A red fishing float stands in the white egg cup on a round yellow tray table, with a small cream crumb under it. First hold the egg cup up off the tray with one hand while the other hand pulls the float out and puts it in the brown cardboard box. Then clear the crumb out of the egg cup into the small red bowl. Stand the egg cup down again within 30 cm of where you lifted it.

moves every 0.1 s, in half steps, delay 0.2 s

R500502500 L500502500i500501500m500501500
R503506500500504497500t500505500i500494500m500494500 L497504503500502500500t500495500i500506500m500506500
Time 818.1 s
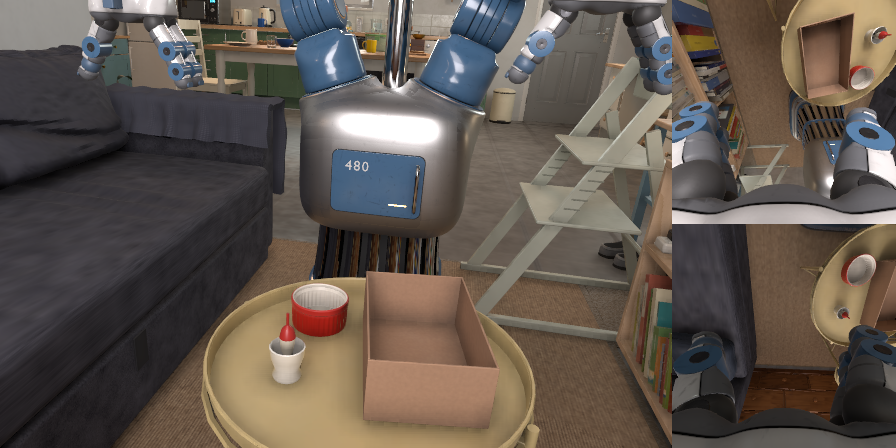C520 R441512425500600500598500478115t500428616i515570617m485570617e457430495 L573504393500600500402500522115t500572616i515429617m485429617e591429465

R506512500500508494500t500511500i500488500m500488500 L494506503500506503500t500488500i500512500m500512500
R510518498501514490500t500511500i500489500m500489500 L490510504500508506500t500488500i500512500m500512500
R513524496503520486500t500510499i500490499m500490499 L486514506500512506500t500489499i500511499m500511499
R517530494504524482500t500510499i500490499m500490499 L482518507500514508500t500490499i500511499m500511499
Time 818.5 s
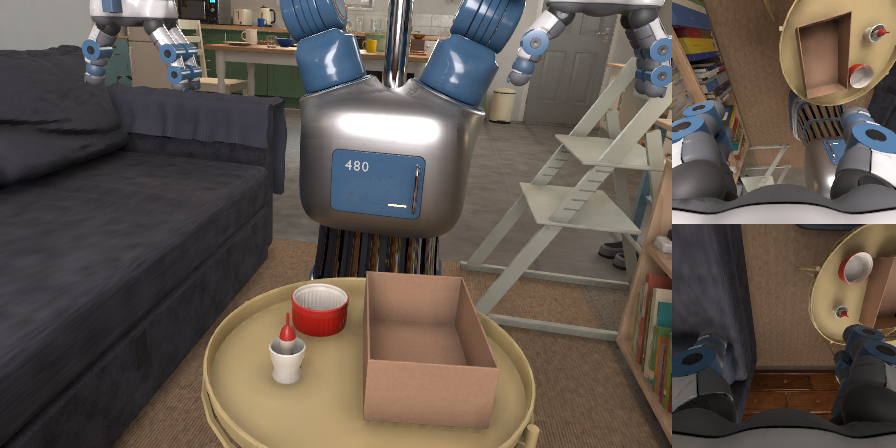C520 R442514424504600500596496472101t500437617i515561618m485561618e457431494 L571505393498600500403498526101t500563617i515439618m485439618e591429465

R518534495505528480500t500501500i500499500m500499500 L479520507502518510500t500489500i500511500m500511500
R518534495505530480500t500508501i500494501m500494501 L478522509502520510500t500488500i500512500m500512500
R518534495504530479500t500504500i500497500m500497500 L476524510500520511500t500488500i500512500m500512500
R518534495504528479500t500505500i500495500m500495500 L475524512500522511500t500492500i500507500m500507500
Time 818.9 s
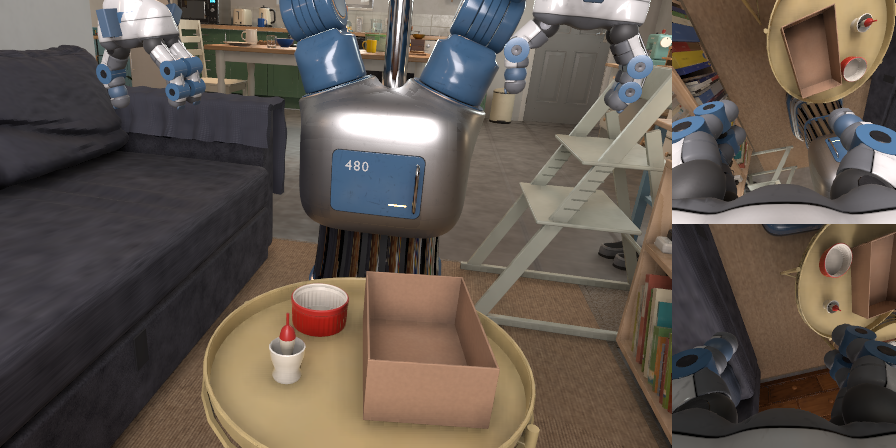C520 R446521423519598502587484452089t500443616i515555618m485555618e454436490 L567509395491600502408491538077t500551616i515451617m485451617e592430464

R518534495504528479500t500511500i500491500m500491500 L475524509500522511500i500504500m500504500
R520536494502528480500t500500499i500500499m500500499 L475524509500522511500i500502500m500502500
R517536494504530482500t500507500i500495500m500495500 L476524510500520511500t500497500i500502500m500502500
R518534495505530480500t500496500i500503500m500503500 L473522510500520511500t500491498i500508499m500508499
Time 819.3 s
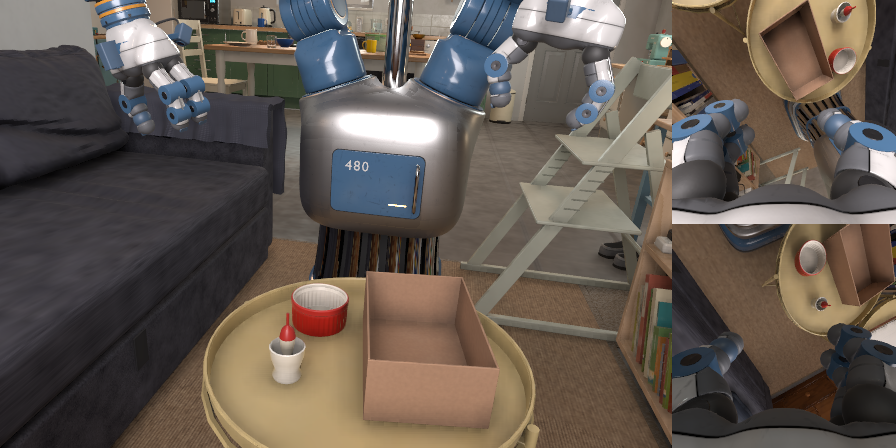C520 R450528422534594499571473434074t500452617i515548618m485548618e450441488 L561514397483599504417484553063t500544616i515458617m485458617e593432462

R518534495504530479500t500497500i500502500m500502500 L475524509503522511500t500497500i500503500m500503500
R520536494504528479500 L475524509503522511500t500495499i500504499m500504499
R520536494504528479500 L475524509500522511500t500501500i500499500m500499500
R520536494502530480500 L476524510500522511500t500501500
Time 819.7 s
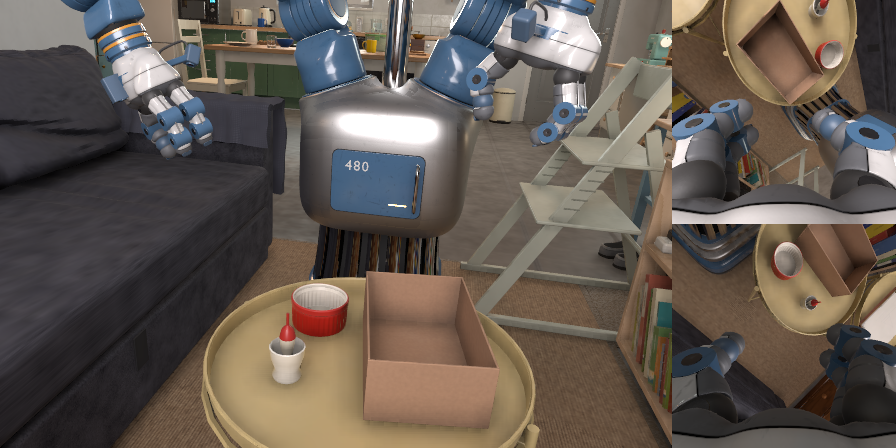C520 R454535420548588493549467419078t500449616i515550618m485550618e447447486 L555519399476597509428476565054t500539615i515462617m485462617e594435460

R520538494502530480500 L476522510500520511500
R520540494504528479500 L476524510500520511500
R520540494505528480500 L473524510500522511500
R521540493505528480500 L475524509500522511500
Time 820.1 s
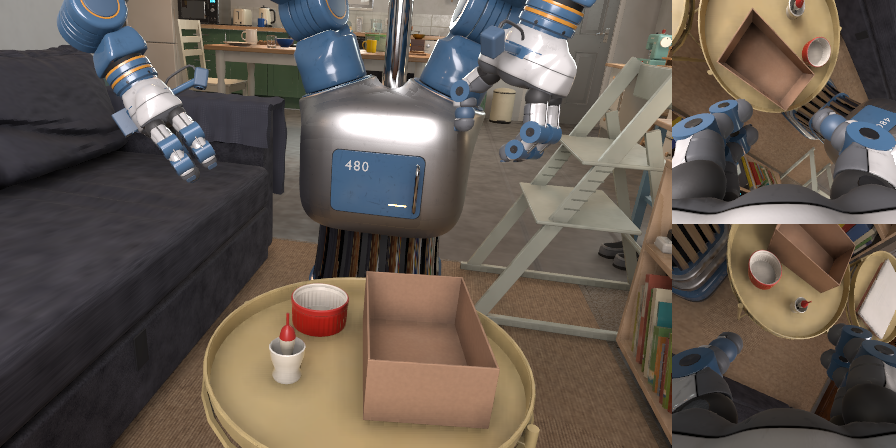C520 R459544419558580484524464410079t500448616i515550618m485550618e442453486 L550524401470594513442471576055t500539615i515462617m485462617e595439457

R521542493502530480500 L475524509502520513500
R521544493502530480500 L475524509503520511500
R521544493504528479500 L473522510500522511500
R522544491504528479500 L475524509500522511500
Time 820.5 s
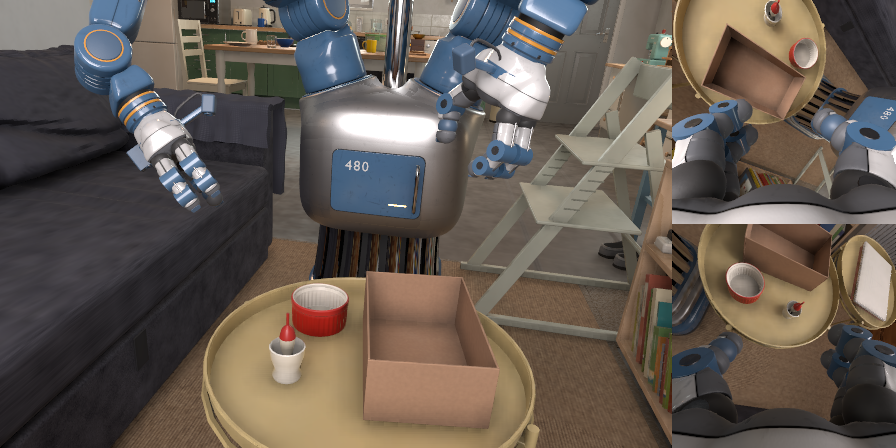C520 R463553417565571472498465406079t500448616i515550618m485550618e438460486 L544529403464591520458465584055t500539615i515462617m485462617e595444453

R522544491504530482500 L476524510500520511500
R522546491504530482500 L476524510500520511500
R522546491504528479500 L473524510500522511500
R521546490504528479500 L475524509502522510500
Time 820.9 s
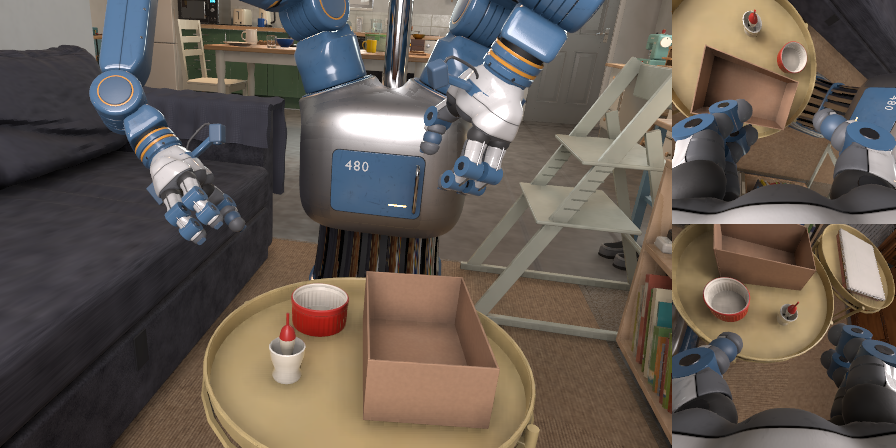C520 R468562415568562460472471408079t500448616i515550618m485550618e433471487 L539534405460588526476463589055t500539615i515462617m485462617e595450449

R522546491502530480500 L475524509502522510500
R524546492502530480500 L475524509500522511500
R524546490504530479500e482562519 L475524509502520513500
R522546488504528479500e485566522 L475524509500520511500
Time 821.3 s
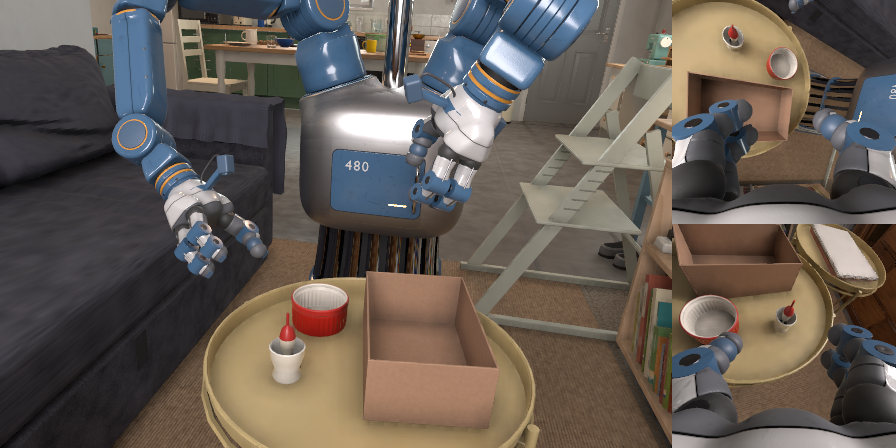C520 R474572413566552446448480417079t500448616i515550618m485550618e428485490 L533539407458584534494461592055t500539615i515462617m485462617e592457445

R522546491504528482500e485574527 L478524509502520510500
R521544493504528482500e487578534 L478518509502518510500
R521542493504526482500e494582533 L482518507500516508500
R517534491503522486500e496570533 L486516506500512506500
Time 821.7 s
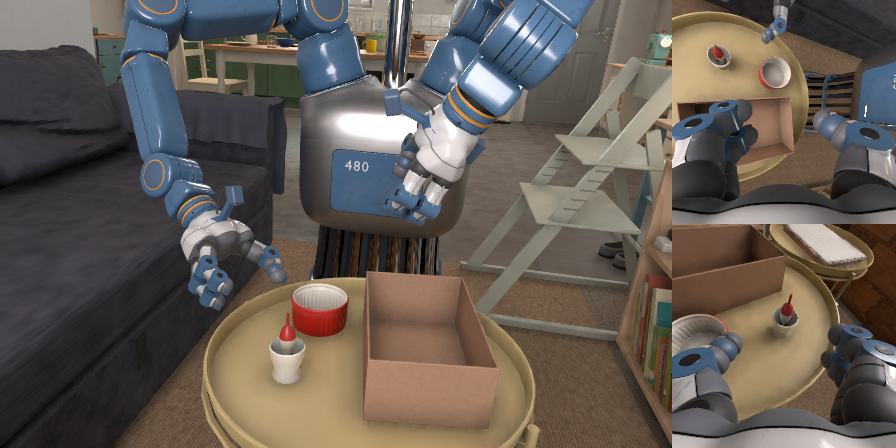C520 R479582411561545434429492430079t500448616i515550618m485550618e425502495 L527543408457580541511460591055t500539615i515462617m485462617e590464442

R511526494501516490500e501554525 L489510506500508506500
R507516498501510493500e500532517 L493506504500506503500
R503506500
hold
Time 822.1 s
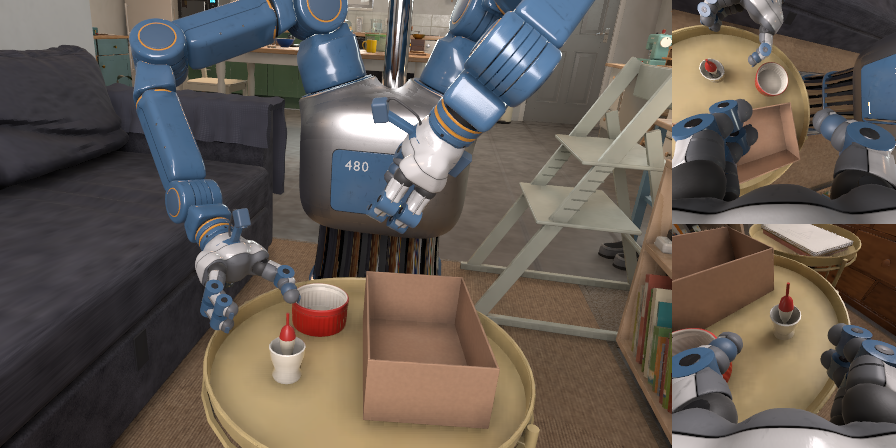C520 R481588409556541428421500439079t500448616i515550618m485550618e426514500 L525545409457579544520460590055t500539615i515462617m485462617e588468441

L500502500
hold
R503506494t500504500i500495500m500495500
R508510489
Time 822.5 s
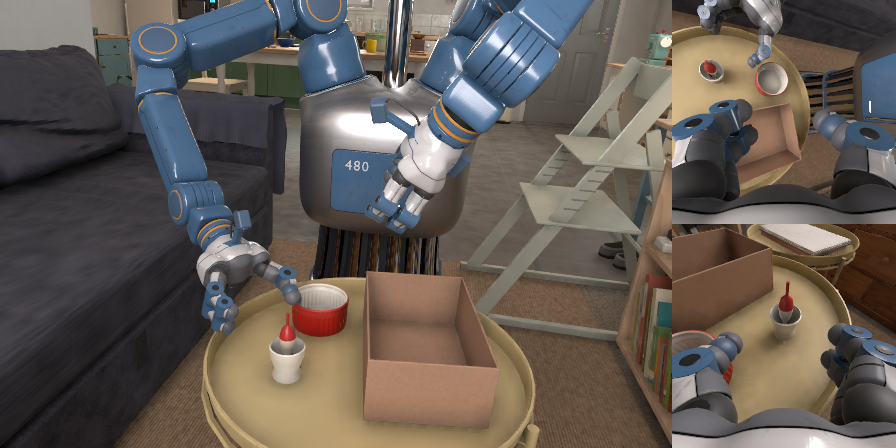C520 R482588409555541428420500439079t500448616i515550618m485550618e426515500 L525545409457579544520460590055t500539615i515462617m485462617e588468441

R512516481
R516522474t500504500i500495500m500495500
R522528468t500504500i500495500m500495500
R525530466t500504500i500495500m500495500
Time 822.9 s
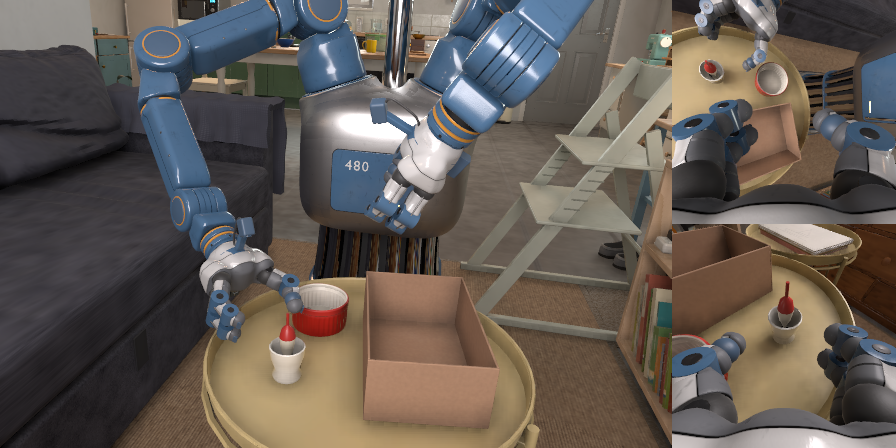C520 R484591405556541428421500439071t500452616i515546618m485546618e429517496 L525545409457579544520460590055t500539615i515462617m485462617e588468441

R525526466t500505500i500495500m500495500
R521522470t500505500i500495500m500495500
R518518476t500505500i500495500m500495500
R515514481t500505500i500495500m500495500
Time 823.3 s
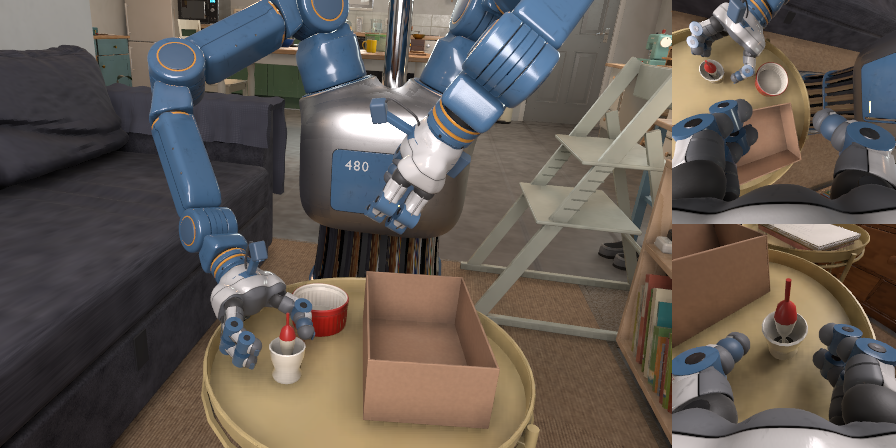C520 R489596398556541428421500439061t500457616i515540618m485540618e437521489 L525545409457579544520460590055t500539615i515462617m485462617e588468441

R508510489t500505500i500495500m500495500
Rt500506500i500495500m500495500
Rt500506500i500494500m500494500
Rt500506500i500495500m500495500
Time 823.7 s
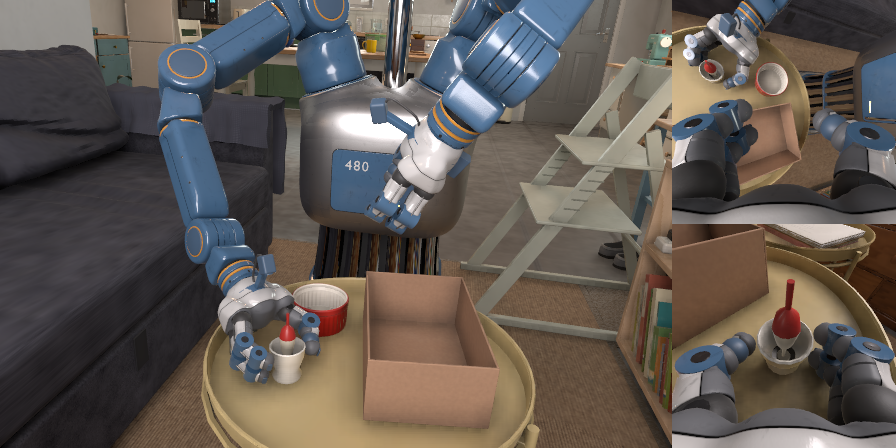C520 R492598395556541428421500439050t500462616i515535618m485535618e441523486 L525545409457579544520460590055t500539615i515462617m485462617e588468441

Rt500506500i500494500m500494500
Rt500506500i500494500m500494500
Rt500506500i500494500m500494500
Rt500500499i500500499m500494500
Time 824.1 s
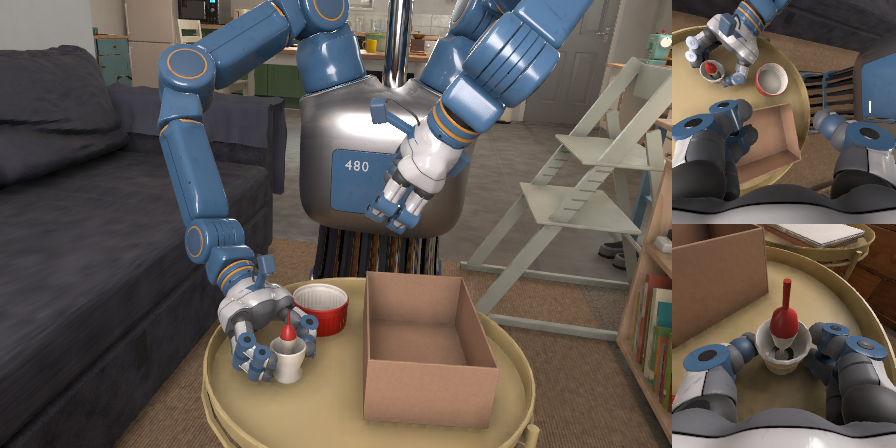C520 R492598395555541428421500439039t500469616i515530618m485530618e441523486 L525545409457579544520460590055t500539615i515462617m485462617e588468441

Ri500500499m500494500
Rm500494500
Rm500494500
Rm500494500
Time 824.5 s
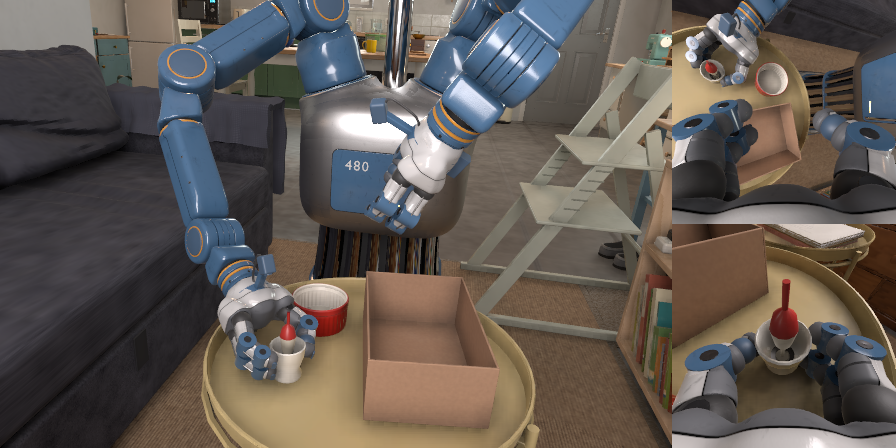C520 R492598395555541428421500439036t500469616i516531618m485524618e440523486 L525545409457579544520460590055t500539615i515462617m485462617e588468441

Rt500503499i500497499m500497498
Rt500508498i500494498m500495497
Rt500512496i500491497m500492495
Rt500512495i500490497m500491495
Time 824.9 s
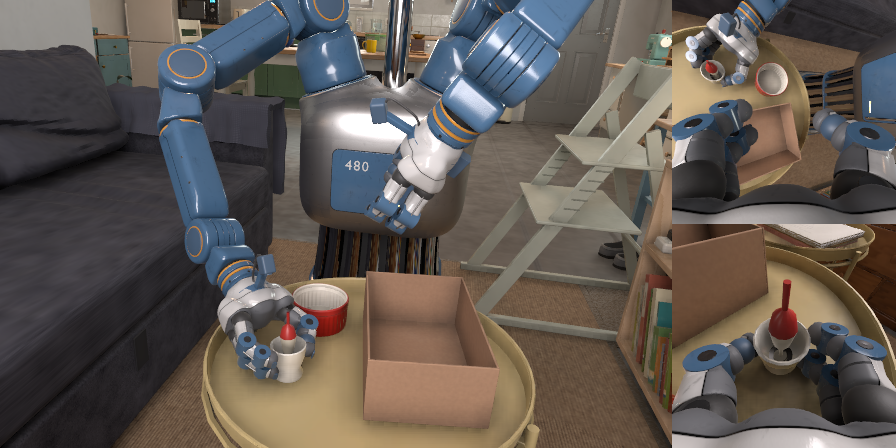C520 R492598395555541428421500439034t500469615i516530617m484521618e440523486 L525545409457579544520460590055t500539615i515462617m485462617e588468441

Rt500512496i500490497m500490495
Rt500511496i500489497m500489495
Ri500489496
hold
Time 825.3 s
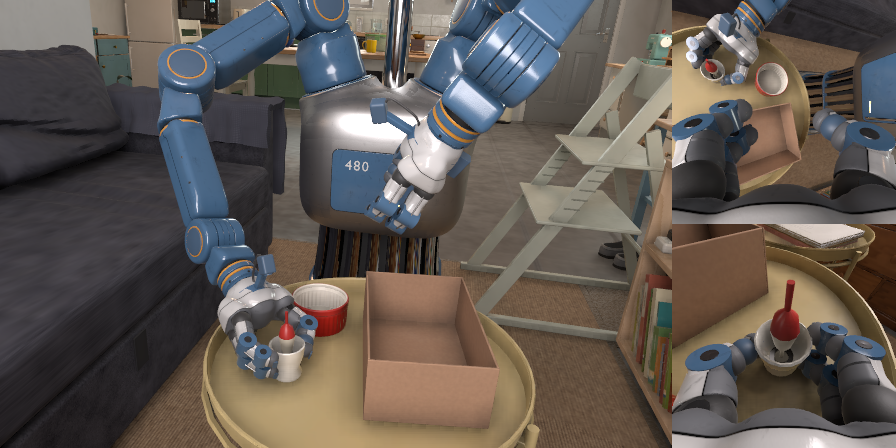C520 R492598395555541428421500439031t500471615i516529617m484521617e440523486 L525545409457579544520460590055t500539615i515462617m485462617e588468441

Rt500511495m501489494
R499504499
hold
hold
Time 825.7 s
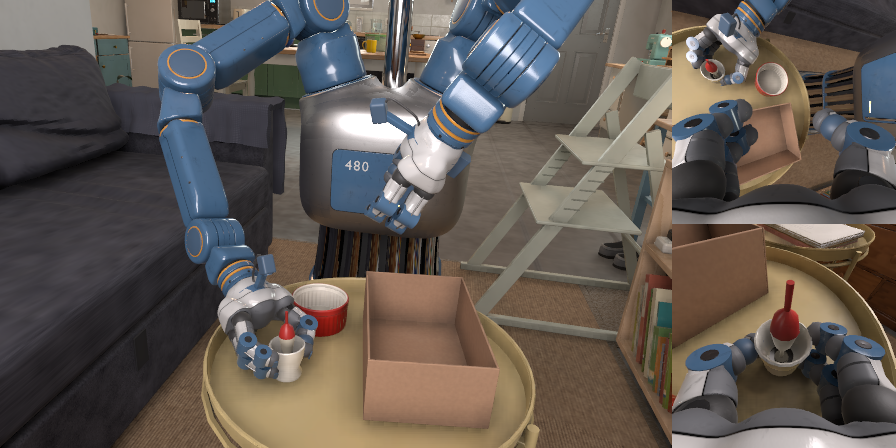C520 R491598395555541428421500439031t500472615i516529617m485521617e441523486 L525545409457579544520460590055t500539615i515462617m485462617e588468441

R500500500
R500490500501500504500 L499506501
R500478500506500508500 L496512504
R501468501510502513500 L495516509
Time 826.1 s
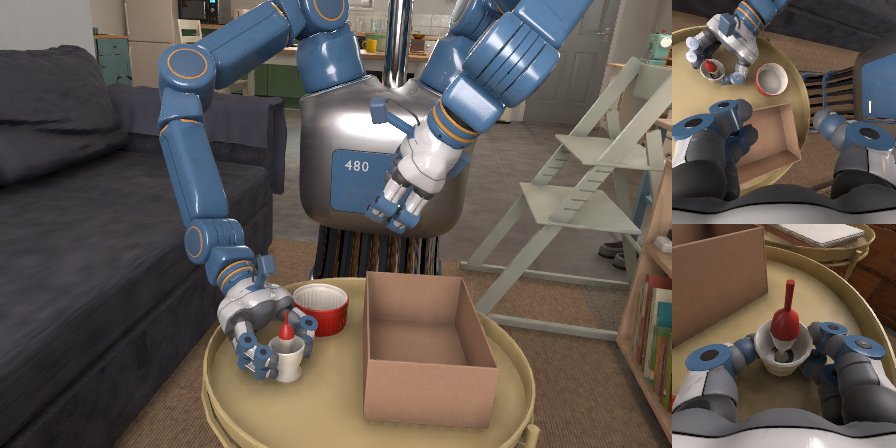C520 R491597395555542428421499439031t500472614i516529617m485521617e440522486 L525546409457579544520460590055t500539615i515462617m485462617e588468441

R507462507513502515500 L495518509
R515460525514500514500 L493518507
R518462536513502512500e479564580 L493518507
R516466546510506513500e490566577 L492520509
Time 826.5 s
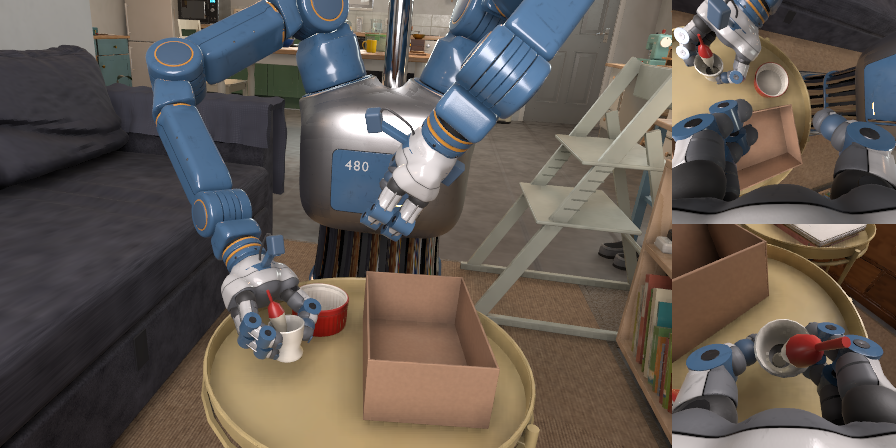C520 R493589398549554432420497440028t500473614i516526616m485520617e434523494 L523549411457579544520460590055t500539615i515462617m485462617e587470441

R522478560507510510500e497558569 L490524510
R530486570506512508500e498542559 L490528513
R534490574504512507500e495524545 L490526513
R533490573504512504500e491508533 L490524510
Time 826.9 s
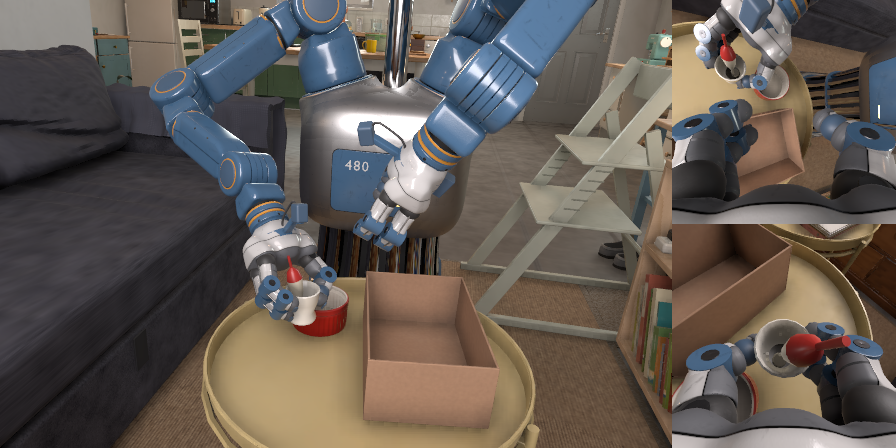C520 R498583411540562432417494445028t500473614i516526616m484520617e433537510 L521554413457579544520460590055t500539615i515462617m485462617e586472440

R530494567504510504500e488496519 L492522509
R525494557504508504500e487488507 L493518507
R521496545503506503500e490488502 L496516507
R513498529501504501500 L496512504
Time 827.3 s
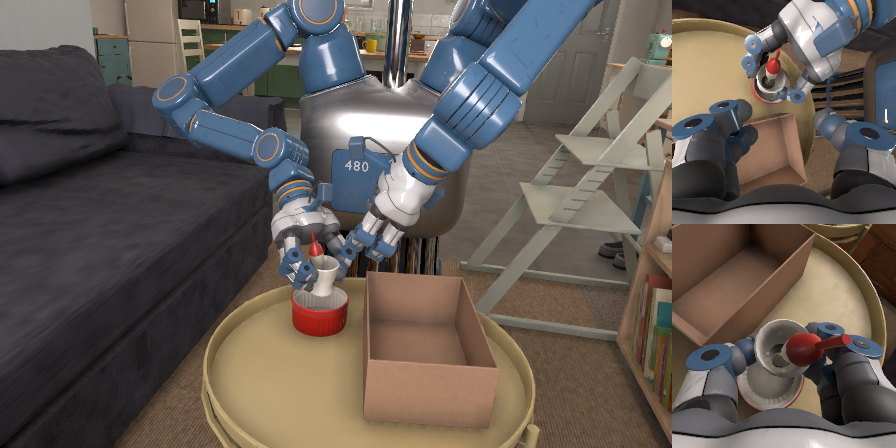C520 R504581425532565431413492452028t500473614i516526616m484520617e431538515 L519559415457579544520460590055t500539615i515462617m485462617e585474439

Rt500506499i499494498m501491496
R503502503t500505499i499495498
hold
Rm501492496
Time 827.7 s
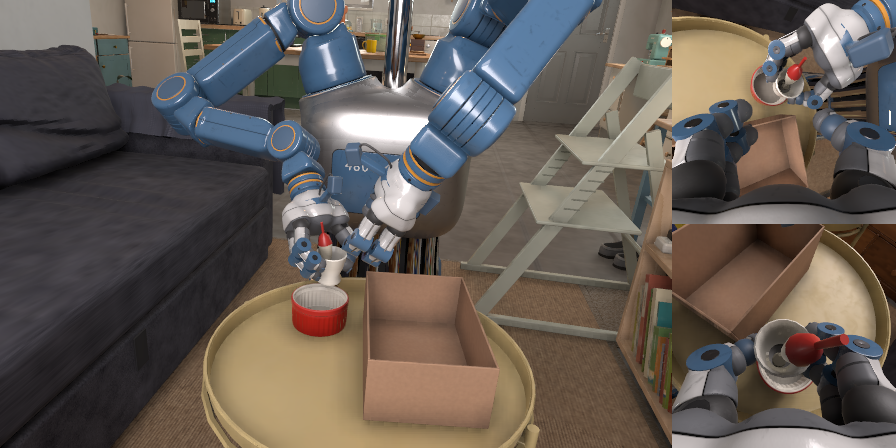C520 R506580429531566431412492454028t500472615i515526616m484520617e430538516 L519560415457579544520460590055t500539615i515462617m485462617e585475439

hold
R500502500501500501500 L501502501499500501500
R499502501503500506500 L503502503499500504500
R499500501506500508500 L504504501500498508500
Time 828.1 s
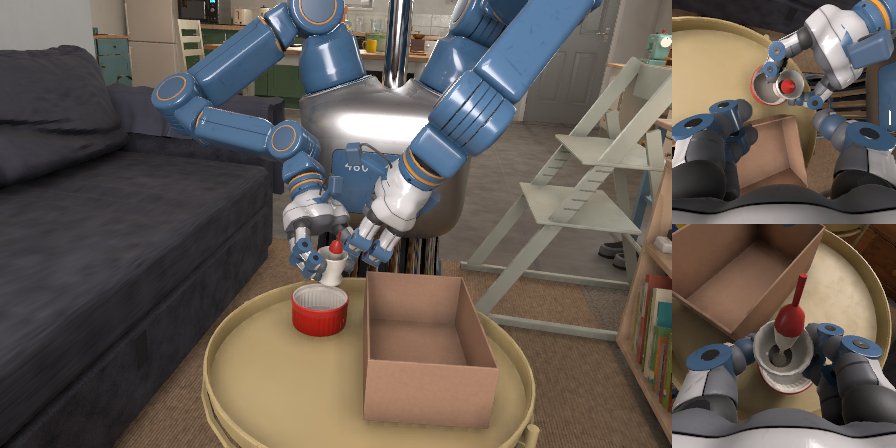C520 R506580429530566431412492453028t500472615i515526616m484520617e431537516 L519560416457579544520461590055t500539615i515462617m485462617e585475439

R500500500509498514500 L507504501500498514500
R500498500512498520500 L511506503499498518500
R500498500515500522500 L511506503499498518500
R500498500515500522500t500507498i500496499e510470446 L510508504500498520500
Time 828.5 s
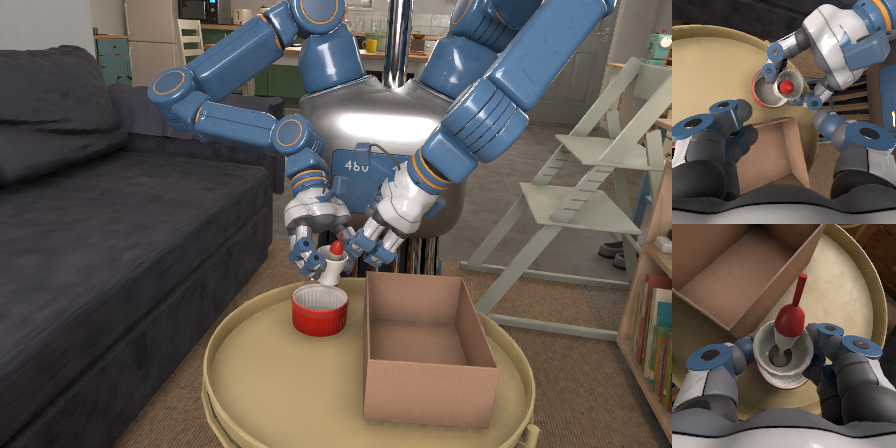C520 R506580429524573436414486452028t500472615i515526616m484520617e430533509 L520560416449574543522463590055t500539615i515462617m485462617e591477440

R500500500513498518500i500495498m502492496 L509506503500498517500
R497500500510498515500i500496499 L509504503499500513500
R497500500506500508500 L504502501499500507500
R500500500
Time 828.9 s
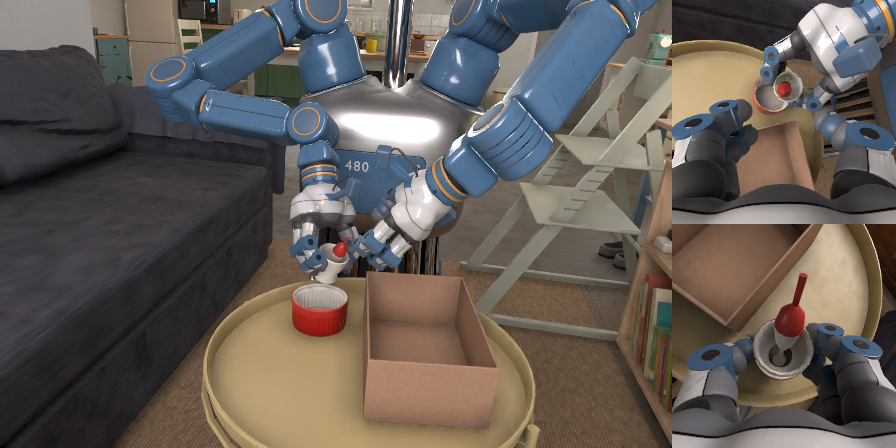C520 R506579429513581443417478449028t500472615i515526616m484520617e433527499 L522561417440568542526467591055t500539615i515462617m485462617e598481440

hold
hold
hold
hold
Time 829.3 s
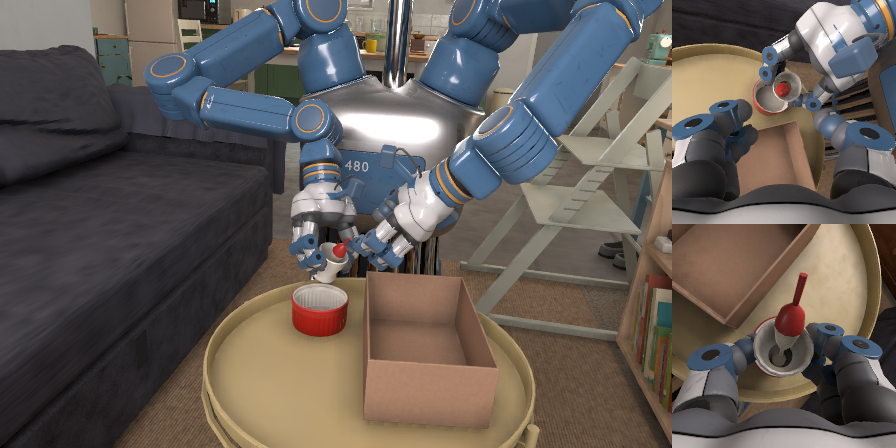C520 R506579429512582444417478449028t500472615i515526617m484520617e433527498 L523561416439567542526467591055t500539615i515462617m485462617e598481440

L500504500
hold
L500504503
hold
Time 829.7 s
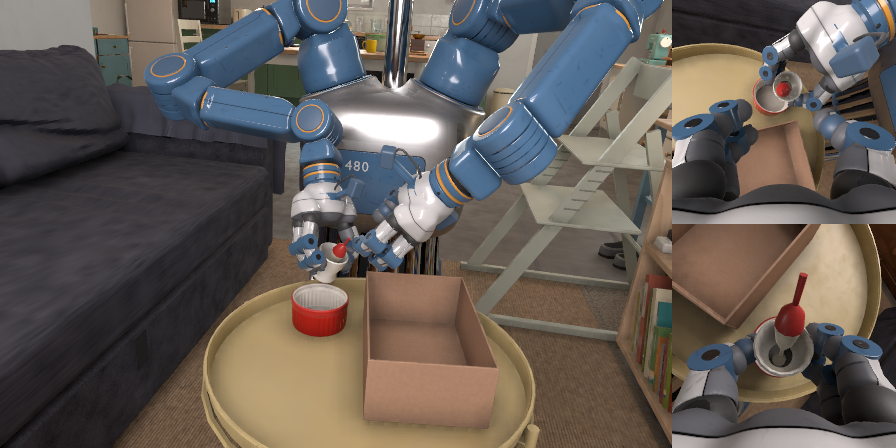C520 R506579429512582444417478449028t500472615i515526617m484520617e433527498 L523562416439567542526467591055t500539615i515462617m485462617e598481440

hold
hold
L493504502500504503500t500496500i500504500m500504500
L487508504497510506500e494514497
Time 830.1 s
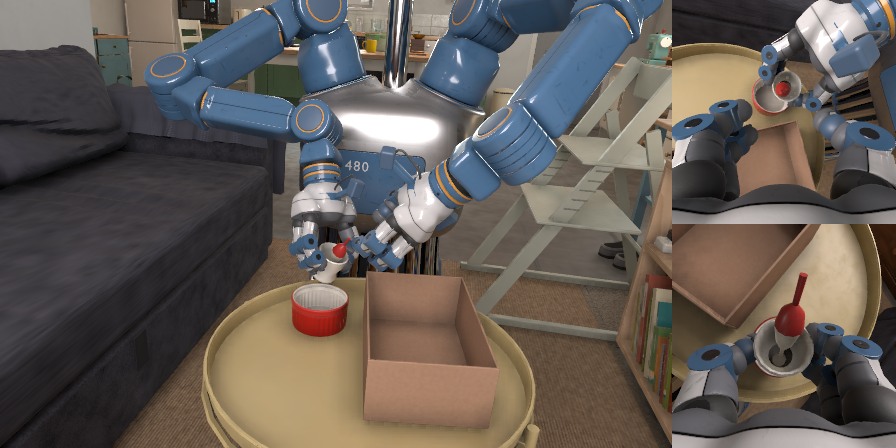C520 R506579429512582444417478449028t500472615i515526617m484520617e433527498 L523562417439567542526467591055t500539615i515462617m485462617e598481440

L480514509494516506500t500496500i500505500m500505500e490522496
L475518512493518507500t500496500i500504500m500504500e482518496
L466524518495514509500t500496500i500504500m500504500e479518496
Re500502500 L465530522497510506500t500496500i500504500m500504500e479522496
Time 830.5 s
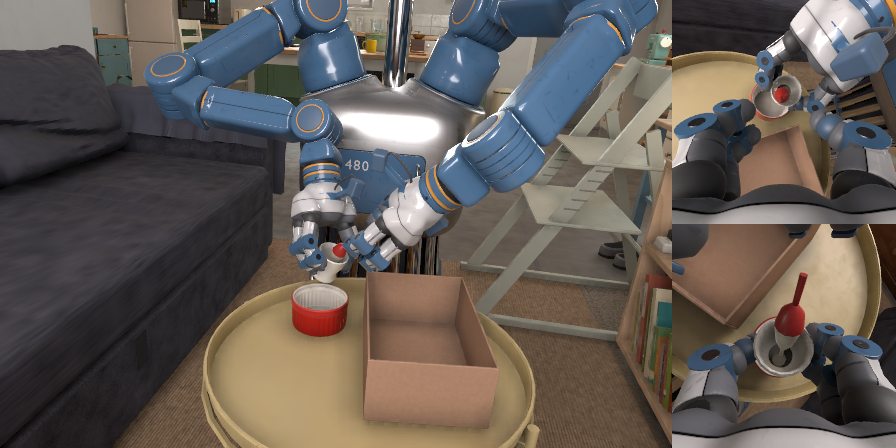C520 R506579429512582444417478449028t500472615i515526617m484520617e433527498 L518564418441566546537472588047t500535615i515466617m485466617e595486439

L472528518497506503500t500496500i500504500m500504500
L479524516t500496500i500504500m500504500
L490512510t500496500i500504500m500504500
L499506504t500496500i500504500m500504500
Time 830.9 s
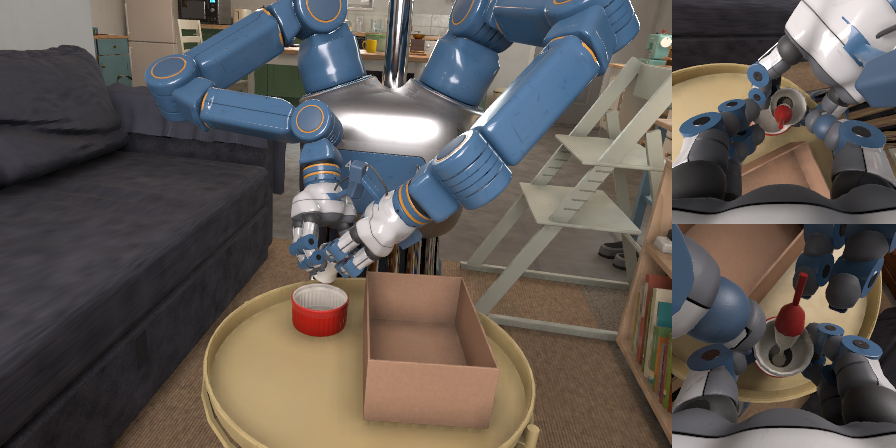C520 R506579429512582444417478449028t500472615i515526617m484520617e433528498 L512570422441565548542474587039t500531615i515470617m485470617e591491439

Lt500496500i500504500m500504500
Rm503492496 Lt500496500i500504500m500504500
Lt500496500i500504500m500504500
Lt500496500i500504500m500504500
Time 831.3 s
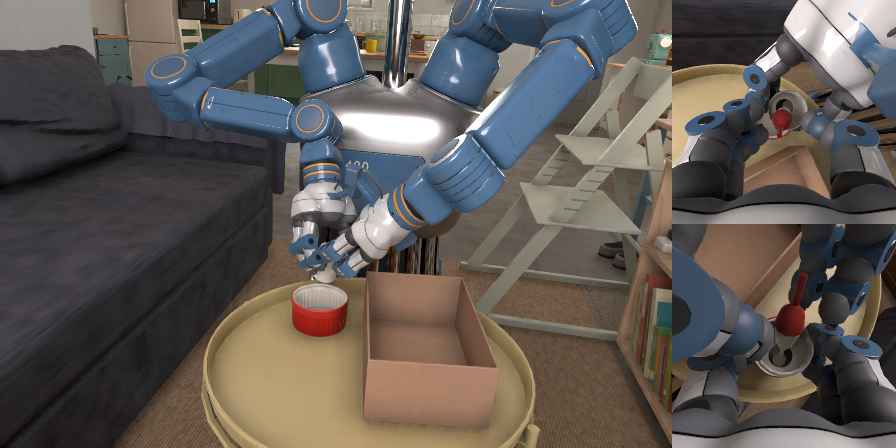C520 R506579429512582444417478449028t500472615i515526617m484520617e433528498 L512570423441565548542474587030t500527615i515474617m485474617e591491439

Lt500496500i500504500m500504500
Lt500496500i500504500m500504500
Lt500496500i500504500m500504500
Lt500496500i500505500m500505500
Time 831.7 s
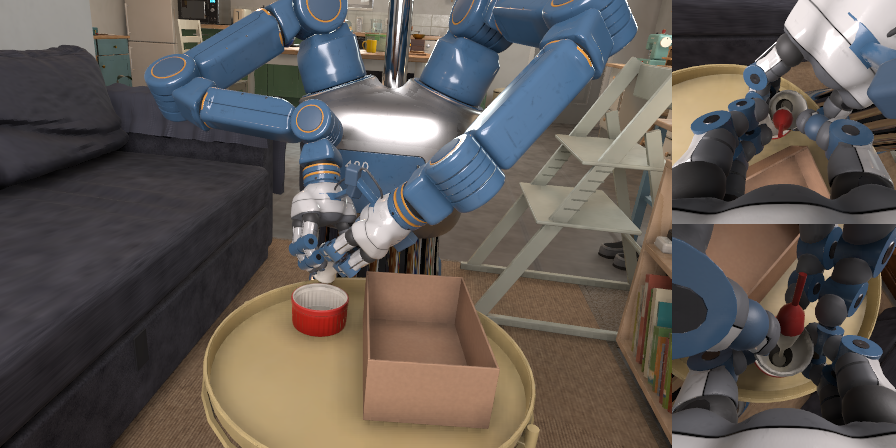C520 R506579429512582444417478449028t500472615i515526617m484520617e433528498 L512570423441565548542474587022t500522615i515478617m485478617e591491439

Lt500496500i500505500m500505500
Lt500496500i500505500m500505500
Lt500496500i500505500m500505500
Lt500501500i500501500m500505500
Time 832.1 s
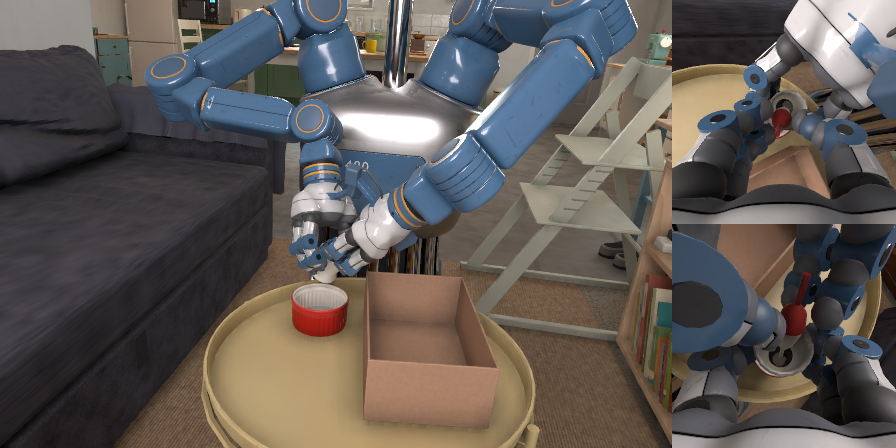C520 R506579429512582444417478449028t500472615i515526617m484520617e433528498 L512570423441565548542474587014t500519616i515482618m485482617e591491439

Lt500499500i500501499m500505502
Lt500497498i500503498m500502498
Lt500494497i500505498m500502497
Li499504498
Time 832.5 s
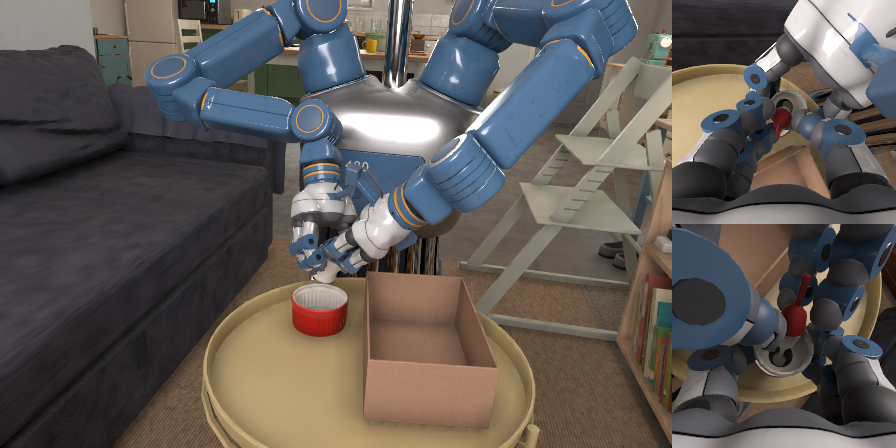C520 R506579429512582444417478449028t500472615i515526617m484520617e433528498 L512570423441565548542474587012t500519616i516483618m484485619e591491439

L500498500i499504498m501502498
L506486494
L511472488i498505498
L517462483
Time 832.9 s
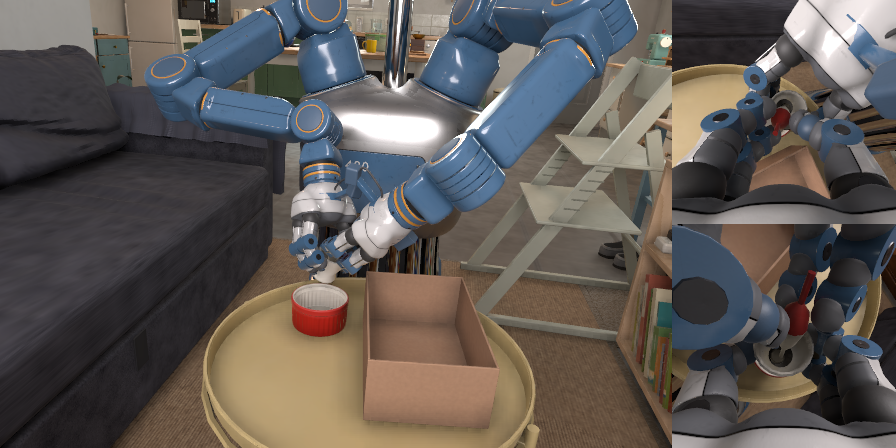C520 R506579429512582444417478449028t500472615i515526617m484520617e433528498 L512569422441565548542474587009t500516615i517484617m484486616e591490439

L521458481t500498499i497503499m502502499
L526464478498502490500
L529478478497506480500i497502499
L529500484495510473500m503502499
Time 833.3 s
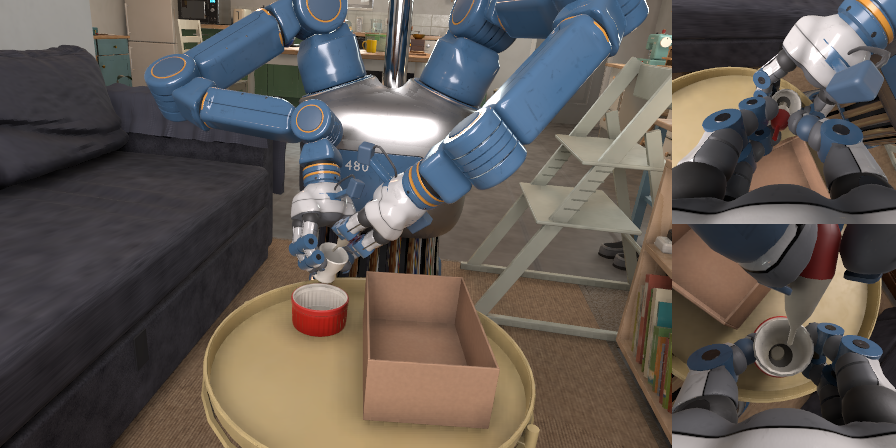C520 R506579429512582444417478449028t500472615i515526617m484520617e433528498 L517560418443567548542473587007t500515615i516486617m484486616e593484439

L527518490495510468500
L527524490494510466500
L525524491494510466500
L525524491494510466500t500497499
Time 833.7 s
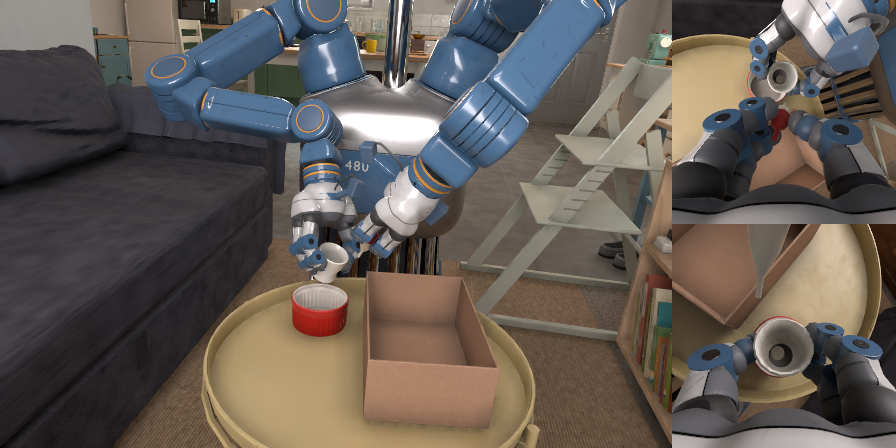C520 R506579429512582444417478449028t500472615i515526617m484520617e433528498 L523562415464580548541467585007t500515615i516486617m484486616e585479439

L525524491494510466500i497503499
L525526491495510465500m503503499
L525526491495510465500t500496498i496503498
L524526490494510466500i496504498m503503498
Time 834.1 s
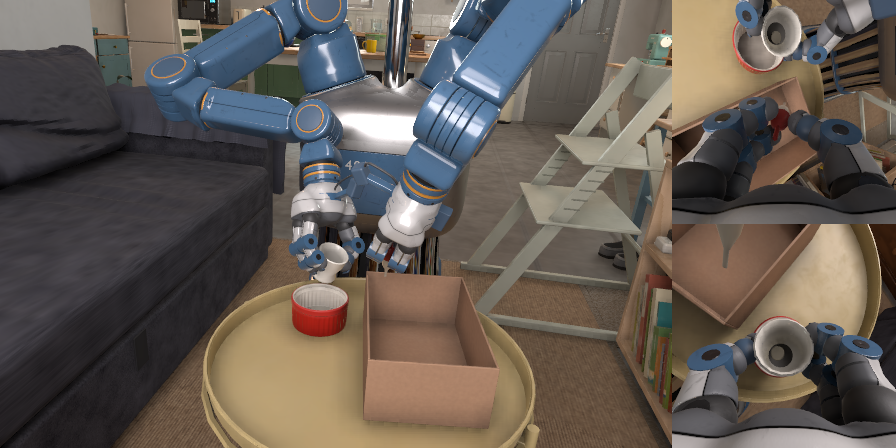C520 R506579429512582444417478449028t500472615i515526617m484520617e433528498 L529567413489588547538460583007t500515615i516486617m484486617e574479439

Rt500507497i501495498m503493497 L525526491494512466500
L527524490494512466500m503503498
L527526490494510466500
L527536492494510466500
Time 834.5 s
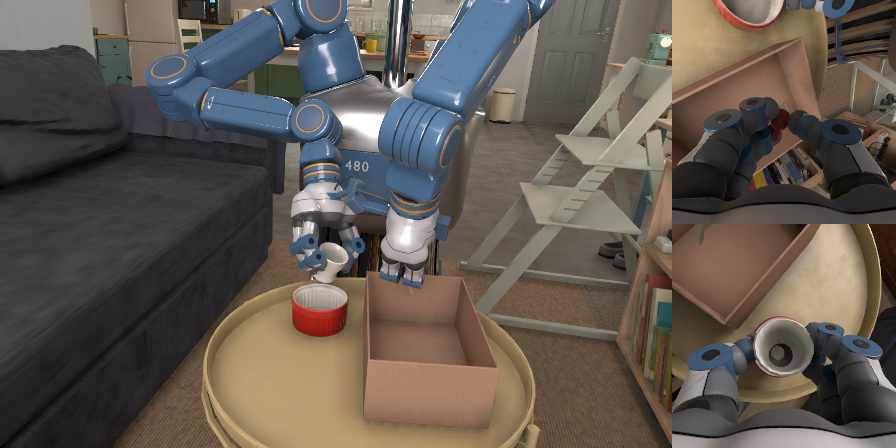C520 R506579429512582444417478449028t500472615i516526617m485520617e433528498 L535572410516589543534454582006t500515615i516486617m484486616e563483440

L527546495492510468500
L523558500495506476500
L518562504497504486500
L511554505
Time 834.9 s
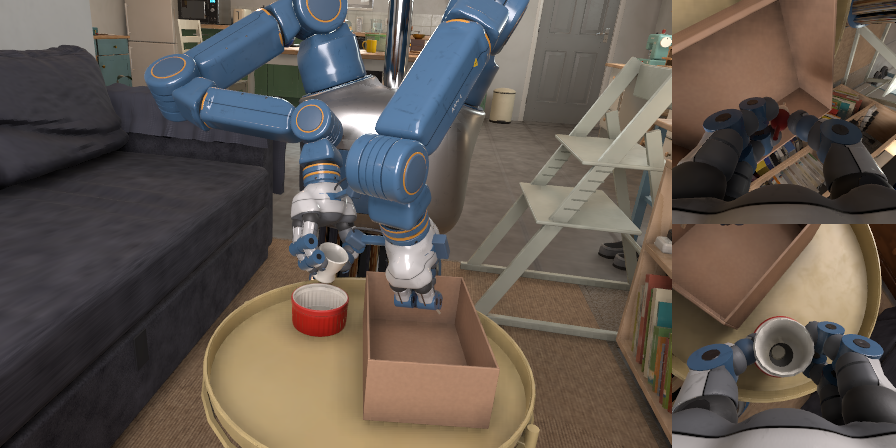C520 R506579429512582444417478449028t500473615i517526616m485521617e433528498 L540582409538584538528450582006t500515615i516486617m484486616e554493442

L506538506
Ri498495498m502492496 L503522503500500500500
hold
hold
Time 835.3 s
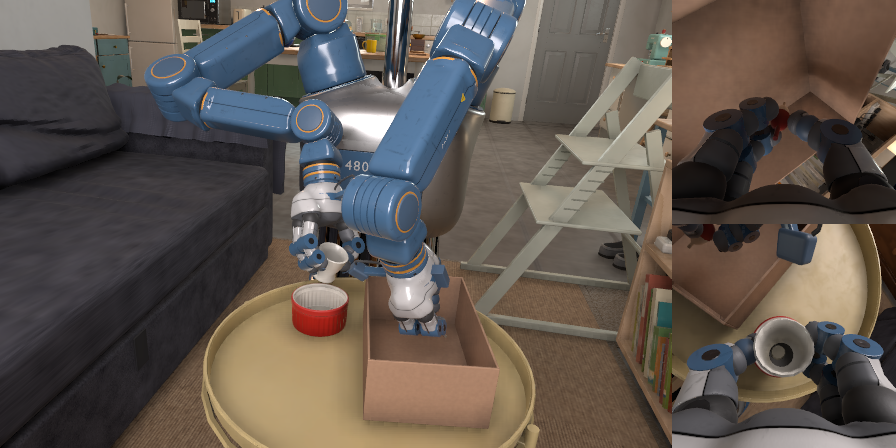C520 R506579429512582444417478449028t500473615i516526616m485521617e433528498 L542590410541583537527450582006t500515615i516486617m484486616e553500443

hold
R499502499494500500500 Lt500498499i498502499m502502499
R497502497487498499500 Lt500499500i500501500m500501500
R496500499480496498500 Lt500501500i500499500m500499500
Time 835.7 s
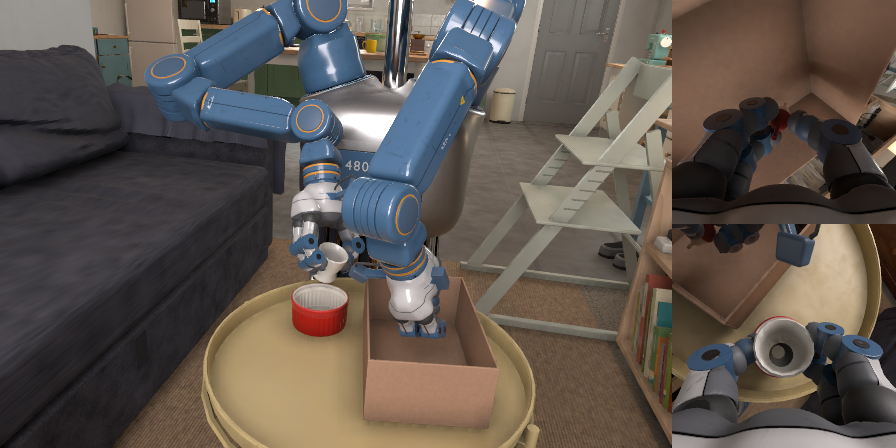C520 R506579429512581443417477450028t500473615i516526616m485520617e433528499 L542590410541583537527450582006t500515615i516486617m484486616e553500443

R494498497473494496500 Lt500502500i500498500m500498500
R493496496469494495500e490530554 Lt500503500i499497500m501497500
R491498497466494495500 L500500500t500503500i499497500m501496500
R491496497465494496500 L497488497t500509500i499489500m501489500
